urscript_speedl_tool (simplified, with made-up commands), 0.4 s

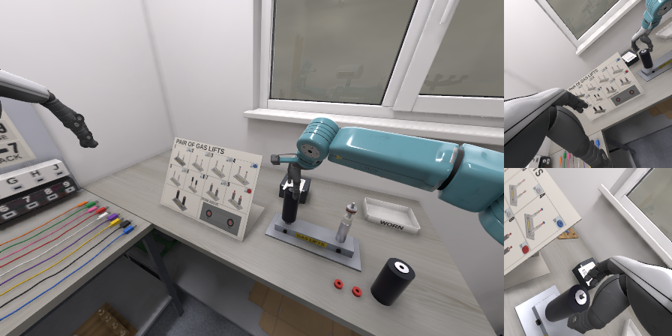R 132 311 438, 0 100 0, 10 0 99, 66, tips 15 6 124, 24 87 126, 6 87 126. L -305 103 229, 0 100 0, -21 0 -98, 96, tips 15 12 123, 21 -106 124, 4 -106 125. Base. Head 12 29. Camera 501, 0 48 88, 100 0 0

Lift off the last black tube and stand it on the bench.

right: speedl(in_tool([0.000, 0.000, 0.052, 0.00, 0.00, 0.00]), a=5)
right: rq_move(116)
right: set_thumb([0.000, 0.010, 0.000])
right: set_index([0.000, -0.011, 0.000])
right: set_middle([0.000, -0.013, 0.000])
left: speedl(in_tool([0.000, 0.000, 0.000, 0.00, 0.00, 0.00]), a=5)
left: rq_move(0)
left: set_thumb([0.000, 0.000, 0.000])
left: set_index([0.000, 0.000, 0.000])
left: set_middle([0.000, 0.000, 0.000])
set_base([0.000, 0.000, 0.000])
set_head([0.00, 0.00])
